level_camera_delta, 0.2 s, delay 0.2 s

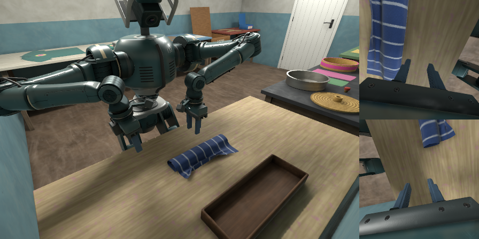R -151 403 498, 15 98 11, 60 0 -80, 41. L 56 459 672, 0 100 0, -59 0 81, 42. Base. Camera 525, 0 52 85, 100 1 0

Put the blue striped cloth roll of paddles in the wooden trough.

R500500500 L500500500500500500500 B550480500
